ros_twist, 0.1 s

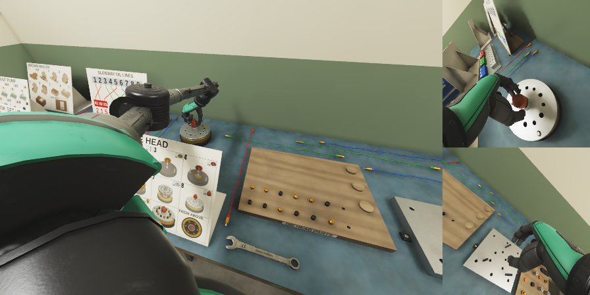R 601 -301 307, 1 0 -100, 87 50 1, 31, tips 15 23 124, 24 70 125, 6 70 125, -10 40 66, -21 39 60. L 489 652 105, 0 1 -100, 37 -93 -1, 38, tips 15 -20 124, 24 -73 125, 6 -73 125, -10 -41 66, -21 -39 60. Base. Head 43 40. Camera 72 58 557, 54 52 -66, 69 -73 -2

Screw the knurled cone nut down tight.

right_twist: {linear: {x: 0.000, y: 0.000, z: 0.000}, angular: {x: 0.00, y: 0.00, z: 0.00}}
right_gripper: {position: 0.031}
right_thumb: {thumb_x: 0.000, thumb_y: 0.000, thumb_z: 0.000}
right_index: {index_x: 0.000, index_y: 0.000, index_z: 0.000}
right_middle: {middle_x: 0.000, middle_y: 0.000, middle_z: 0.000}
right_ring: {ring_x: 0.000, ring_y: 0.000, ring_z: 0.000}
right_little: {little_x: 0.000, little_y: 0.000, little_z: 0.000}
left_twist: {linear: {x: 0.000, y: 0.000, z: 0.000}, angular: {x: 0.00, y: 0.00, z: 0.00}}
left_gripper: {position: 0.036}
left_thumb: {thumb_x: 0.001, thumb_y: -0.014, thumb_z: 0.000}
left_index: {index_x: 0.001, index_y: 0.014, index_z: 0.001}
left_middle: {middle_x: 0.000, middle_y: 0.012, middle_z: 0.003}
left_ring: {ring_x: 0.000, ring_y: 0.000, ring_z: 0.000}
left_little: {little_x: 0.000, little_y: 0.000, little_z: 0.000}
cmd_vel: {linear: {x: 0.000, y: 0.000}, angular: {z: 0.00}}
head: {pan: 0.00, tilt: 0.00}
